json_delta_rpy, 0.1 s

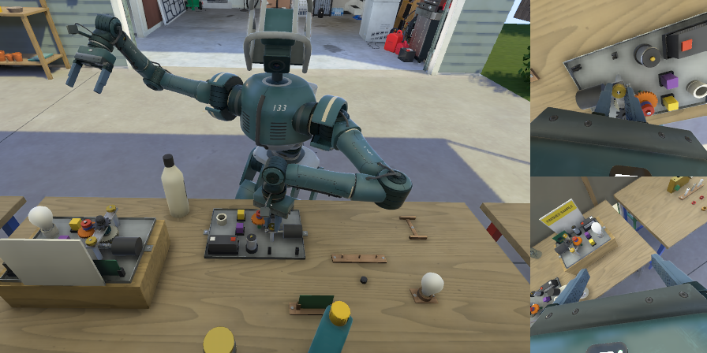R 426 -467 408, 72 7 -69, 10 -100 0, 110. L 367 177 81, 0 0 -100, -2 -100 0, 22. Base. Camera 917 448 743, -69 -38 -61, -49 87 2

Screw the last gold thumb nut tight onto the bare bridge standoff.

{"left": {"position": {"x": -0.4, "y": -0.7, "z": -0.1}, "rotation": {"roll": 0.0, "pitch": 0.0, "yaw": -11.8}, "grip": 0.17}}
